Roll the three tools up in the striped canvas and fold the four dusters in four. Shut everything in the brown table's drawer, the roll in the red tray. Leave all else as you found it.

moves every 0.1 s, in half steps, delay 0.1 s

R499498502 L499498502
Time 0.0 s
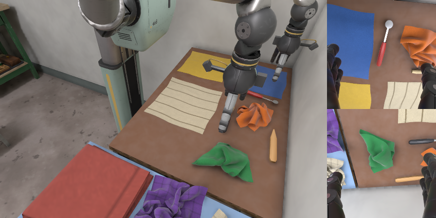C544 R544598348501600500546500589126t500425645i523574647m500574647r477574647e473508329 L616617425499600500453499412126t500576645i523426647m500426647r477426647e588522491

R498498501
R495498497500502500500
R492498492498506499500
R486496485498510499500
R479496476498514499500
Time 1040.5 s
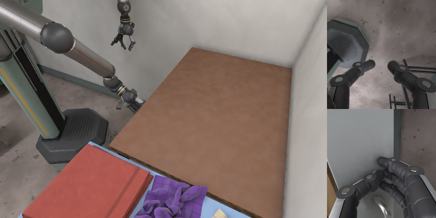C544 R472680428573556462450583526000t500497643i523502646m500509649r477501645e405572410 L438645535494599488589500454019t500519645i523397629m500482646r477399631e401539596

R509500494t500500501i500500501m500492496r500500501e501502502
R509500494t500497501i500502501m500494497r500502501
R509498494t500499500i500498500m500489496r500499500
R507498496i500501500m500492497r500501500
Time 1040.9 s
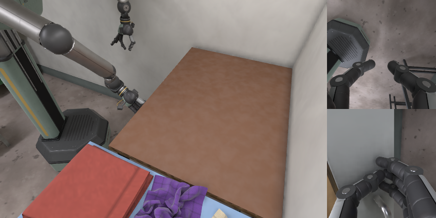C544 R474680427573556462450583526000t500497643i523501646m500509649r477501646e404572409 L438645535494599488589500454019t500519645i523397629m500482646r477399631e401539596

R505498497t500503499i500499499m500492497r500499499
R503498497t500505498m500492496e495508495
R505498497i500499499r500499499e492510492
R505500497t500506498m500491496r500499500e495508497
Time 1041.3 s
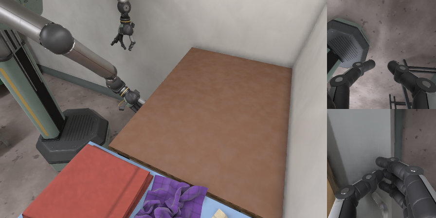C544 R476680426574556462450583526000t500495643i523500645m500508648r477500645e404572408 L438645535494599488589500454019t500519645i523397629m500482647r477399631e401539596

R508498498t500506497i500499499r500498499
R505498497t500501500i500502501m500493497r500501501
R505496497t500498500i500503501m500495497r500503501
R505498497m500495498
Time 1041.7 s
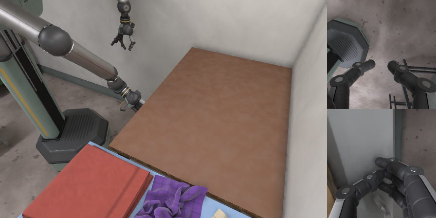C544 R478680425573556462450583526000t500496643i523499644m500508648r477499645e403573408 L438645535494599488589500454019t500519645i523397629m500482646r477399631e401539596

R509498494t500497501i500502501
R509496494
R498498501t500501500i500498500m500492497r500498500
Rt500506497i500495498m500489495r500495498
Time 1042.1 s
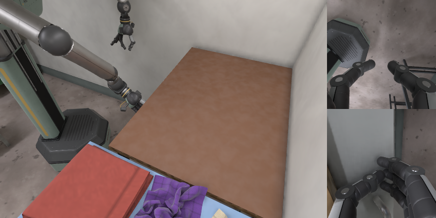C544 R478680425574556462450583525000t500497642i523502646m500509648r477502646e403573408 L438645535494599488589500454019t500519645i523397629m500482647r477399631e401539596

Rt500508495i500494497m500489495r500494497
hold
Rt500504498i500495499m500488496r500497500
Rt500499500i500498500m500490497r500500501
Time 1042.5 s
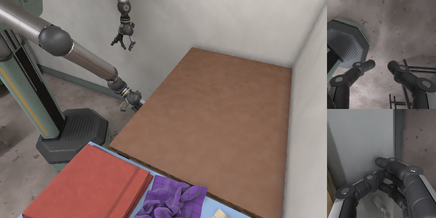C544 R478680425573556462450583526000t500498641i523498644m500509648r477497643e403573408 L438645535494599488589500454019t500519645i523397629m500482647r477399631e401539596

R498496501t500494502i500501502m500493499r500503503
R493494504m500494498
R486492508t500497500i500501501m500494498r500502501
R477490514502500499500t500501499i500502499m500496497r500502499
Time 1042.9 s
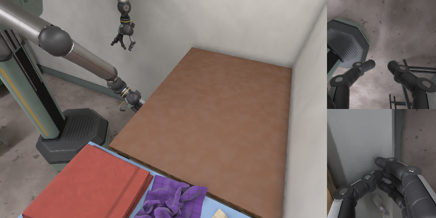C544 R477680425573556462450583526000t500493643i523499646m500507649r477499646e403573408 L438645535494599488589500454019t500519645i523397629m500482647r477399631e401539596

R470492518t500503499m500496497r500501499
R465494517501500502500t500505499i500501499m500495497
R467496517t500506499m500494497r500499500
R475496515t500506498i500499500m500493497
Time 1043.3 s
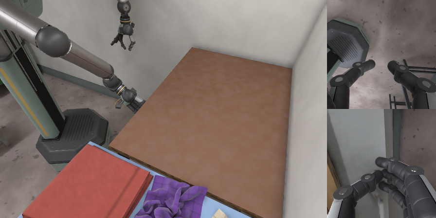C544 R471678429573557462450582526000t500494642i523500645m500507648r477500645e402573406 L438645535494599488589500454019t500519645i523397629m500482647r477399631e401539596

R480498511t500506498m500492497
Rt500499501i500502501m500495498r500502501
Rt500498501m500496498r500503501
Ri500503501
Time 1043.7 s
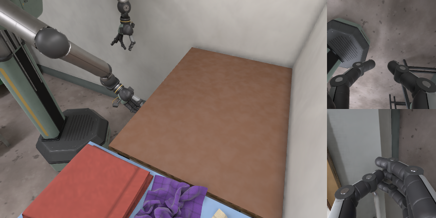C544 R468678430573557462450582526000t500495643i523500645m500508648r477500645e402574405 L438645535494599488589500454019t500519645i523397629m500482647r477399631e401539596

hold
R496496501t500498501i500502501m500497499r500502501 Lt500502500m500498500
R487494505501500502500t500488502i500512502m500508500r500512502 Lt500506500m500494500
R477490508503500503500t500472503i500528503m500525501r500523502 Lt500509500m500491500
R468488512503500505500t500465501i500532501m500531500r500535500 Lt500511500m500489500
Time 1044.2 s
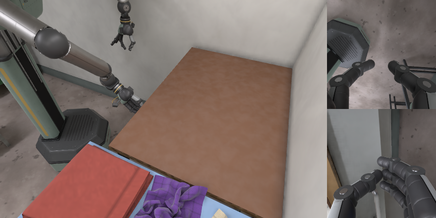C544 R467678431573557462449582527000t500492644i523504646m500508648r477504647e401574404 L438645535494599488589500454023t500521645i523397629m500480647r477399631e401539596

R461482518504500507500t500469499i500531499m500524499 Lt500512500m500488500
R457480517504500509500t500480499m500518498r500521499 Lt500513500m500488500
R459478517504500509500t500490499r500512499 Lt500513500m500488500
R459476517504500507500 Lt500512500m500489500
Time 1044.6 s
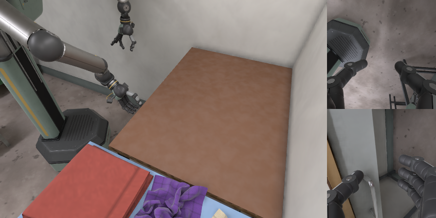C544 R459675434570562464445578529061t500459645i523538647m500537648r477537647e398574399 L438645535494599488589500454048t500533645i523397629m500468647r477399631e401539596

R460474514504500507500t500499500 Lm500493500
R462472514505500511500r500501500
R462470514505500513500e470524481
R464468511507500513500e474526488
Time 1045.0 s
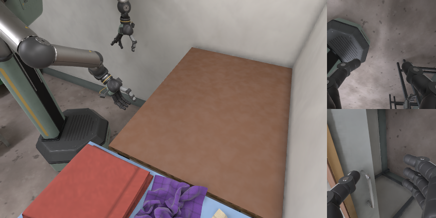C544 R450670437565569467439573532070t500455645i523543647m500543647r477543647e392577392 L438645535494599488589500454068t500544645i523397629m500458647r477399631e401539596

R468466510508502514500e478528493
R470464510506502515500e486522502
R471462509505500513500e510494508
R473464509507500511500e545448513
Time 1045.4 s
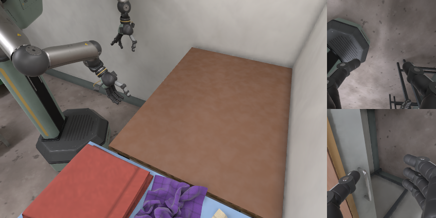C544 R443662439557577471432564535071t500455645i523543647m500543647r477543647e387582390 L438645535494599488589500454069t500544645i523397629m500458647r477399631e401539596

R476464504505502511500e555420513
R478460502504502514500e544418509
R476458502506502515500e530428503
R478464502505502511500e518444499
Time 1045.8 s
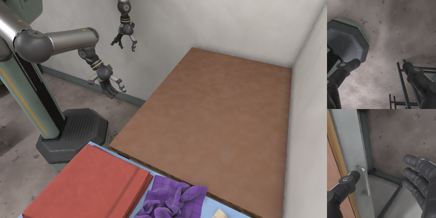C544 R437655440550583475426556538071t500455645i523543647m500543647r477543647e395568391 L438645535494599488589500454069t500544645i523397629m500458647r477399631e401539596

R484472500503500510500e510460497
R490484501502500506500e506478498
R496494501
hold
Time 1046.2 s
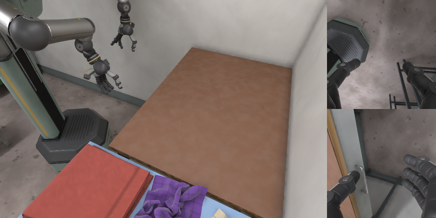C544 R434649441544587477423550540071t500455645i523543647m500543647r477543647e397559391 L438645535494599488589500454069t500544645i523397629m500458647r477399631e401539596

hold
hold
hold
hold
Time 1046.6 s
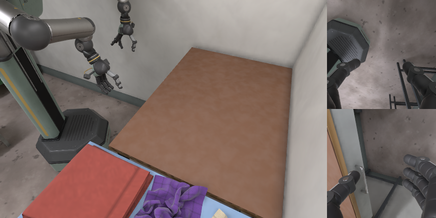C544 R434649441544587477423550540071t500455645i523543647m500543647r477543647e398559391 L438645535494599488589500454069t500544645i523397629m500458647r477399631e401539596

hold
hold
hold
hold
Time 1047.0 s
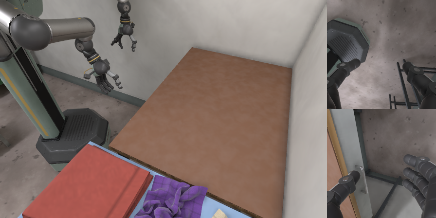C544 R434649441544587477423550540071t500455645i523543647m500543647r477543647e398559391 L438645535494599488589500454069t500544645i523397629m500458647r477399631e401539596

hold
hold
hold
hold
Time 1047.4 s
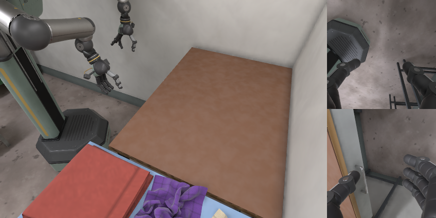C544 R434649441544587477423550540071t500455645i523543647m500543647r477543647e398559391 L438645535494599488589500454069t500544645i523397629m500458647r477399631e401539596

done
